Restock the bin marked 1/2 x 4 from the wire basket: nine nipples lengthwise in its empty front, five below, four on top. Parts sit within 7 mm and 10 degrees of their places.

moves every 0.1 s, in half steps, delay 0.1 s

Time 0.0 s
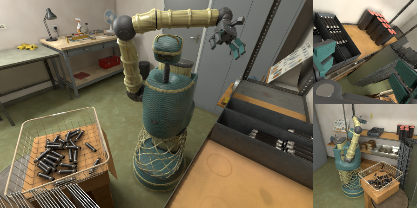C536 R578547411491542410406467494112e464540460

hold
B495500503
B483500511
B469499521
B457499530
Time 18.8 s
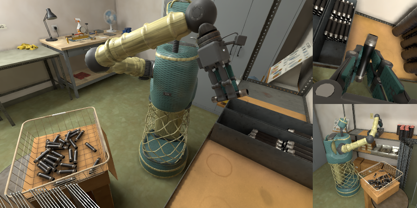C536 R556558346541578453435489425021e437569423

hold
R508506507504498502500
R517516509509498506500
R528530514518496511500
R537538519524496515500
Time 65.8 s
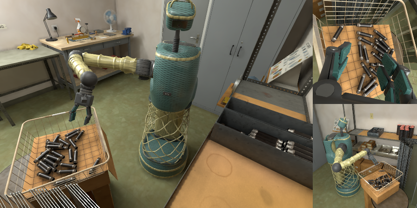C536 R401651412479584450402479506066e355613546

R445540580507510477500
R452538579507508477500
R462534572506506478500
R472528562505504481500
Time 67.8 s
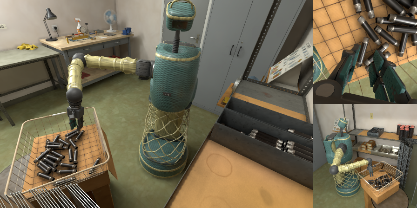C536 R381686431484598493402485516030e355619550

R494576499512500506500
R491558502
R492540503
R494526502
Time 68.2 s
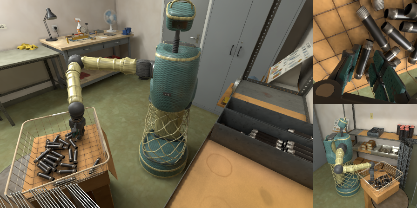C536 R380703431479598504403479514030e354619539

R499512498
hold
hold
R501498502500500500470
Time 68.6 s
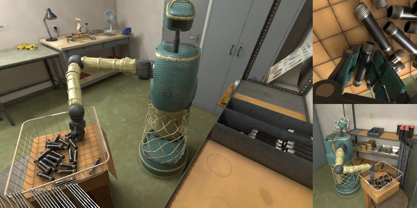C536 R379707430479598503403479514030e354619539

hold
hold
hold
hold
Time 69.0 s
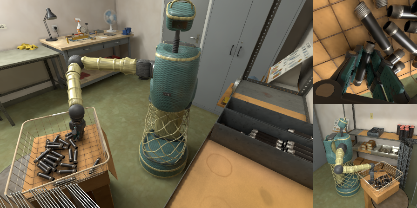C536 R379707431479598503403479514021e354619539

hold
R504484499
R509466498498500501500
R509444498494500502500
R506424498490500503500
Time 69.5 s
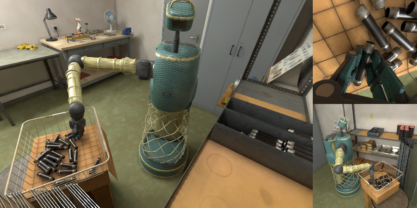C536 R380702431479598502403479514021e354619540

R503406498482498503500
R502396496476498505500
R505394494475496507500
R510396487475494507500
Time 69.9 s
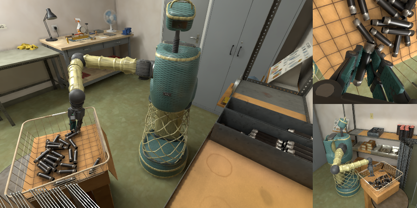C536 R381681430476596487404478516021e355618549

R519400473476494508500
R530406460476492508500
R542420446479488509500
R553432437480488510500
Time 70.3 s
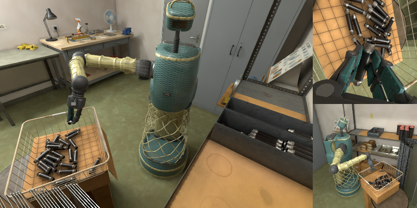C536 R386660423472591468404475515021e355617553

R562440433483488511500
R566442435486486508500e497468430
R572444440488484507500
R577446446488484504500
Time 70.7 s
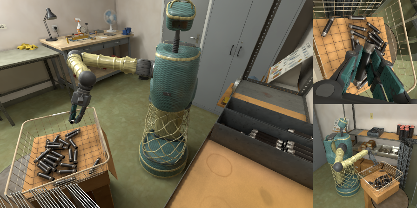C536 R399646409470584455405470508021e354610539

R581446451488484504500
R584448456490486503500
R588452461493486500500
R592452465496484501500e512464430
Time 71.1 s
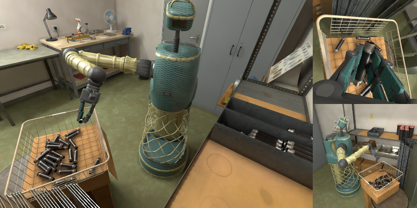C536 R417635399473579446405468500021e355601524

R595454473496484498500e516466432
R596458477498484497500e519462435
R597456479498484497500e524462432
R598458480500484497500
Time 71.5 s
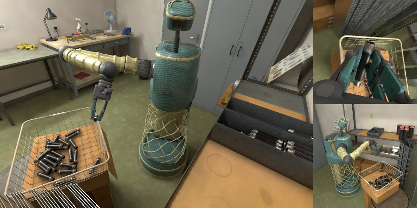C536 R438626393480578441406469490021e359593508

R600460479500484497500
R599458478498484497500
R597456476498486497500
R595456476498486497500e539462433
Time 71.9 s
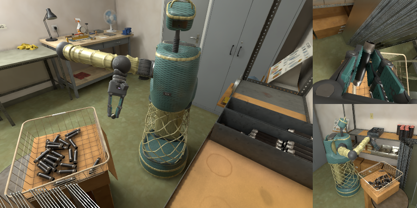C536 R460617388489578439407470479021e366583493

R595458473499484498500e541468431
R594458471499484498500
R595458470498484497500
R595456470498484497500
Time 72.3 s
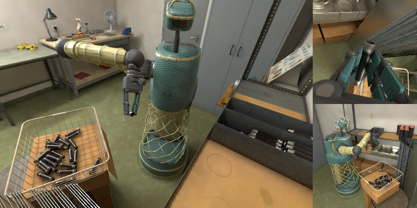C536 R478609383496578438409471470021e376574478

R591456468499484498500e553470437
R592456465497484500500e556474438
R593456464496484498500
R592458465498484497500
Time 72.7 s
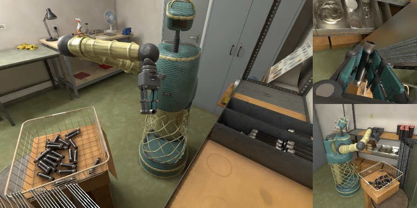C536 R501598375505578437414472458021e388567464

R592458465499484498500
R594462461500484500500e568480441
R595468460503484500500e574484439
R595472460506484501500e576484442
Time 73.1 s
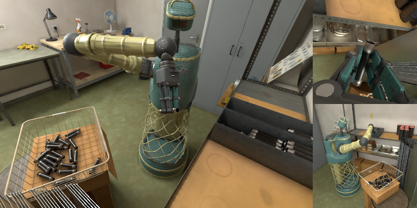C536 R522589367513578439419473448021e402561451

R595472463506484501500e580488444
R595474463507484502500
R595478460510484503500
R593480460511484502500
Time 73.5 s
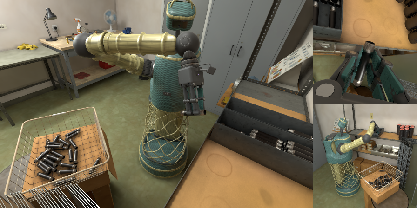C536 R543584358519582446427475437021e421558438

R582484465508486501500
R567488472507490502500
R548492481506492501500
R530494487503494500500
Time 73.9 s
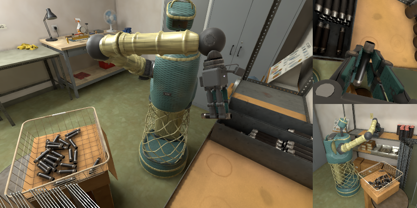C536 R559581352522586454433479429021e439556429

R514496495
R503498500500500500500
hold
hold
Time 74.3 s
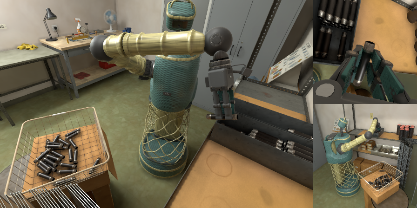C536 R563580350523587456435480427021e444556427

R508502501504500505500
R519504505509500508500
R533508510512500513500
R544512514516498518500
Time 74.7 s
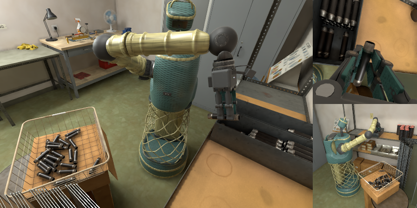C536 R565581351519590460436480426021e447555426

R551516517518498524500
R559518518521498527500e608492483
R562522518523500527500
R559530518521500527500
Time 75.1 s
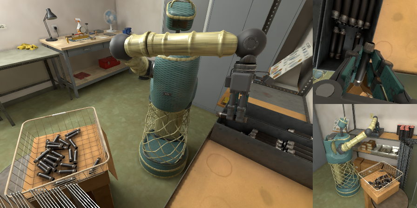C536 R577585354503597474440481422021e467553423

R542550513513500523500
R525568506503500518500
R508572501498500511500
R500564500496500505500
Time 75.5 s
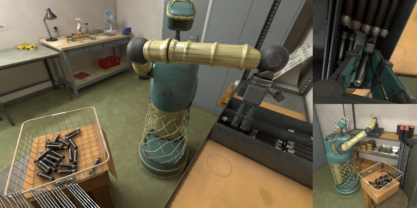C536 R585598356487597482443477421021e485555421

R497546500497500502500
R500532500
R500524500498500501500
R500524500
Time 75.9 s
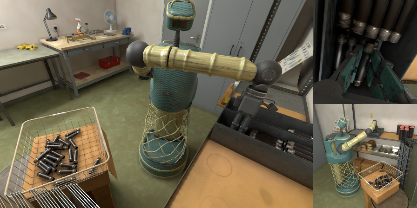C536 R585607356485597480444475421021e484558419

R494518495
R490512487
R488506484
R489502486
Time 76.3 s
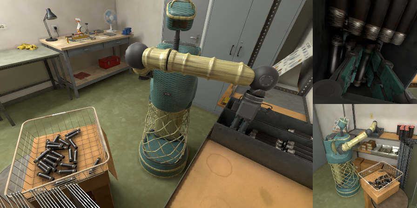C536 R583611354485597479444474421021e484560418

R496502495
R504502505
hold
R502502503502500499510
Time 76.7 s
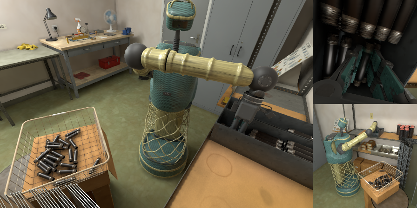C536 R583611353485597479444474422021e483560418

R501502502502500499504
hold
hold
hold
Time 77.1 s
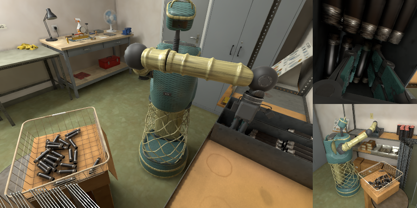C536 R583611354485597479444474422025e483560418

hold
R503486500
R504468502
R505444506503500498500
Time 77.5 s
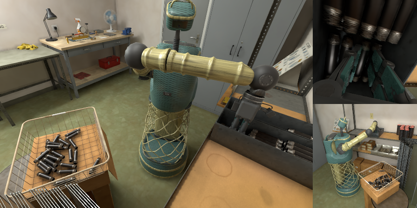C536 R583609354485597479444475421025e483560418

R503426510506500495500
R494412509509498486500
R486408511509498478500
R467422510505500471500
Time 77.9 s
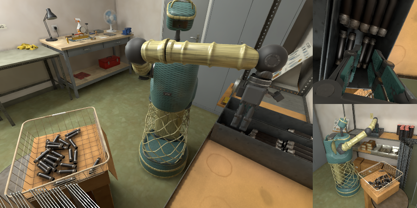C536 R583592355493598484443483420025e483555420

R454444510502502466500
R440466508493508468500
R432482506485516471540e377514516
R433494508482520476540e383512521
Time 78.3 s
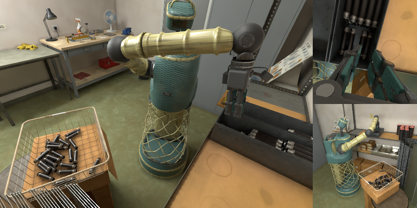C536 R572581357515597481437495423025e464555422

R435506507479524483540e396506529
R434514505480526487500
R431518505479526489500
R426518506480528487500
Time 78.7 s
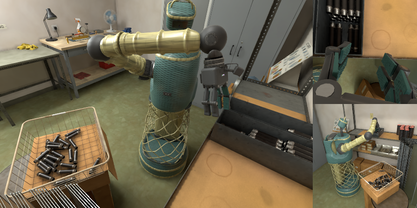C536 R558583359522590463423493437066e440557429

R425520507482530486500
R422524507483530488500
R420526508484530489500e424510543
R416530509487532490500e427516540
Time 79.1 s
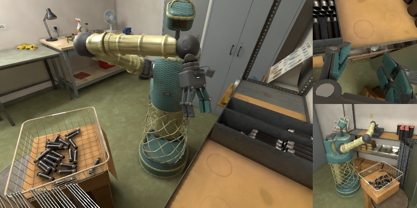C536 R543587360521582447412493454066e421557438

R413534508490532487500
R409540509495532486500
R406546509498534487500
R406550509500534487500
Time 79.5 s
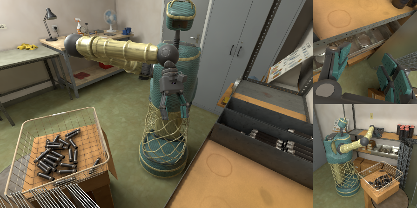C536 R521596362514575436402501480066e405561448

R407550510503532488500e439538539
R407552510503530488500
R406552509503532488500
R407550510503532488500
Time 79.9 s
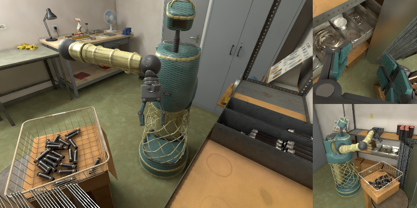C536 R500607364506575434401512504066e391569457

R408552512503532488500
R407552510500532487500e450544546
R404552510500532487500e452548546
R407550510500532487500e455544550
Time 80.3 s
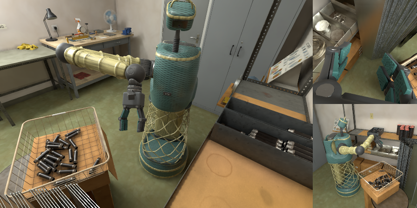C536 R479619366498575434407522528066e380578468

R408550512500532487500e459544549
R408552512499532488500
R406552509499532488500
R406550509499532488500
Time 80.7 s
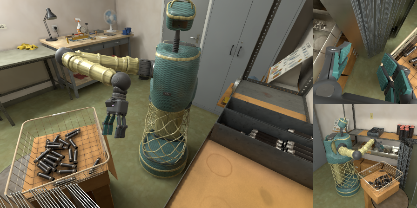C536 R458630369490576435419531549066e370588479

R407550510500534490500
R408548512503536490500
R407548513504536492500
R406548511505536494500e483530533
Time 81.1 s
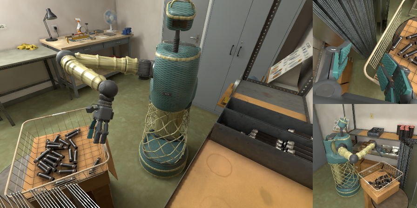C536 R437641371480577440437537569066e364595490

R408546512508536494500e487528525
R410544511509534496500e490522520
R413542511509534496500
R414542513509536496500
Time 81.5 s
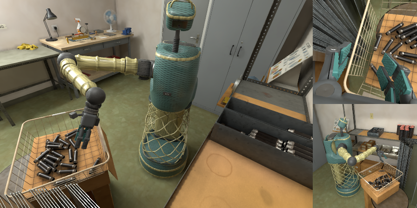C536 R416652373470582451460536584066e361601496

R418540512510534497500
R429534509510530497500
R440528508509526498500
R458518507507518500500
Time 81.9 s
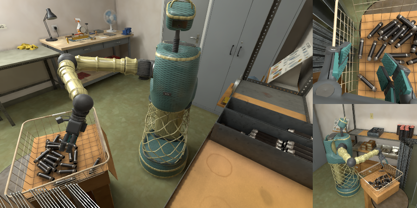C536 R399660375463586466483530594066e359603499

R475510504504510499500
R488504501503506500500
hold
hold
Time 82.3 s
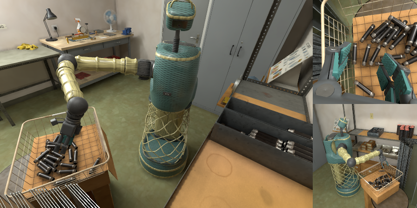C536 R394663376461587471490527596066e359604499

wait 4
R503498500
hold
R502498499
hold
R500504497502500499460
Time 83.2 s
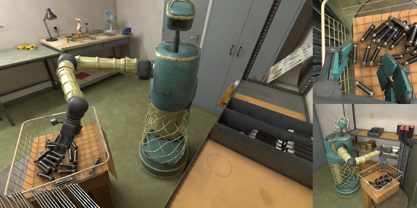C536 R394662376460587471490527596066e360604498

R496510495506500495500
R490520490511500492500
R485530484518498487500
R480540480522498483500e509512468
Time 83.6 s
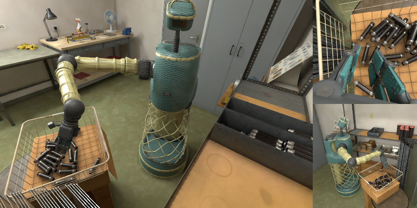C536 R392666374465591477491521597026e360604496

R476546475525500481500e511520459
R473550475527500479500
R475552474529498478500
R476556475529498478500
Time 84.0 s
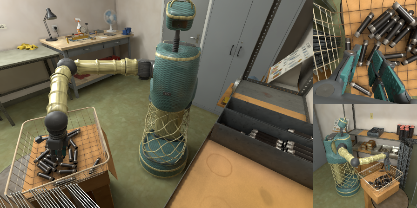C536 R386676369479598496492502600026e363607487

R479562479527500479500
R483572485524500482500
R491582494521498484500
R497580502514498489500
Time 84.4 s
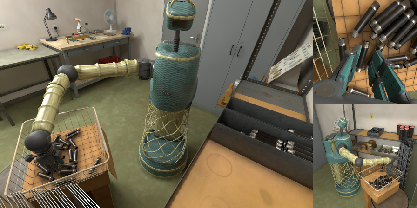C536 R382692365495599516491483598026e368613474

R499566508
R500546510
R502532509e495518506
R501518504e498514504
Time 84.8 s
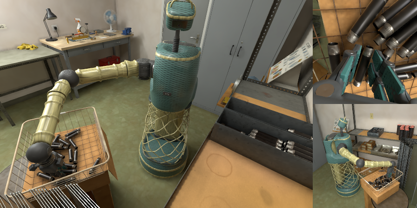C536 R382705366498598521489479597026e370619470

R500508503
hold
hold
R502498499500502500474
